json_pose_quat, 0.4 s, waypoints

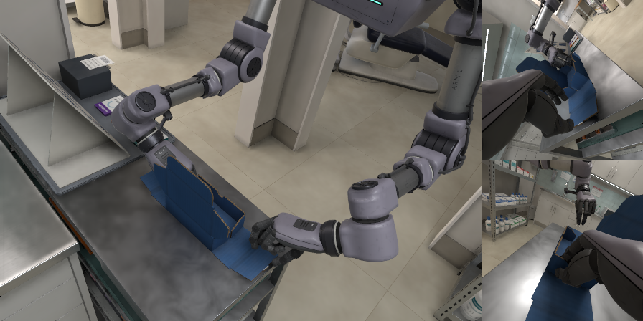R 416 -79 25, -25 22 -94, -1 97 23, 0, tips 17 42 123, 21 54 126, 5 54 125, -12 43 55, -28 40 51. L 422 185 65, 37 -22 -90, -14 95 -29, 38, tips 14 -20 124, 23 -73 125, 5 -73 125, -11 -40 66, -27 -38 59. Base. Camera 815 372 697, -58 -45 -68, -71 69 15
{"right": {"position": [0.416, -0.079, 0.025], "rotation": [0.125, 0.021, -0.986, -0.112], "gripper": 0.000, "thumb": [0.017, 0.042, 0.123], "index": [0.021, 0.054, 0.126], "middle": [0.005, 0.054, 0.125], "ring": [-0.012, 0.043, 0.055], "little": [-0.028, 0.040, 0.051]}, "left": {"position": [0.422, 0.185, 0.065], "rotation": [0.177, -0.097, 0.971, -0.130], "gripper": 0.038, "thumb": [0.014, -0.020, 0.124], "index": [0.023, -0.073, 0.125], "middle": [0.005, -0.073, 0.125], "ring": [-0.011, -0.040, 0.066], "little": [-0.027, -0.038, 0.059]}, "base": [0.000, 0.000, 0.000]}

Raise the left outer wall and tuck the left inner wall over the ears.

{"right": {"position": [0.413, -0.080, 0.017], "rotation": [0.134, 0.020, -0.985, -0.111], "thumb": [0.017, 0.052, 0.119], "index": [0.020, 0.044, 0.123], "middle": [0.005, 0.047, 0.121]}, "left": {"position": [0.421, 0.183, 0.023], "rotation": [0.174, -0.103, 0.968, -0.147], "thumb": [0.015, -0.020, 0.124], "little": [-0.027, -0.038, 0.060]}}
